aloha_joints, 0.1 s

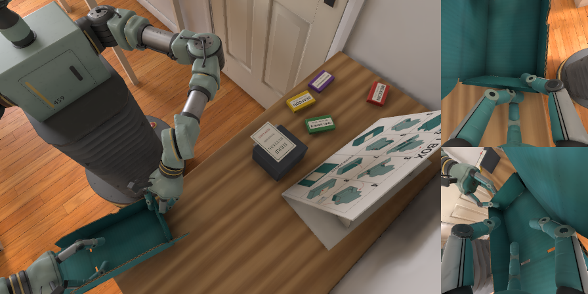R joints 78 49 -66 80 -77 84 -95, 578 -180 91, 9 83 -55, 14 -56 -82, 57, tips 0 -36 146, 30 21 146, -31 18 147. L joints 95 27 -92 86 -89 65 -124, 579 -9 51, 11 -60 -79, -95 -31 9, 20, tips 0 21 148, -18 -1 130, -12 -8 148. Torso joints 203. Base. Camera 854 57 804, -37 23 -90, 65 76 -7
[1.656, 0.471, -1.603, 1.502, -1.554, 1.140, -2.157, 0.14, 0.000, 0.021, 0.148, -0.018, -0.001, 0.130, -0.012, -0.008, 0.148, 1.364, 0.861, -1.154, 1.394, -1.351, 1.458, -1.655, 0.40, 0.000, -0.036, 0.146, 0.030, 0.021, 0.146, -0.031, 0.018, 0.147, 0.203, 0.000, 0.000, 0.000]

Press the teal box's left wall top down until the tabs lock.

[1.661, 0.469, -1.609, 1.510, -1.560, 1.144, -2.134, 0.04, 0.000, 0.020, 0.147, -0.015, -0.001, 0.133, -0.009, -0.006, 0.147, 1.365, 0.857, -1.155, 1.384, -1.349, 1.465, -1.670, 0.41, 0.000, -0.035, 0.147, 0.033, 0.022, 0.146, -0.031, 0.018, 0.147, 0.203, 0.000, 0.000, 0.000]
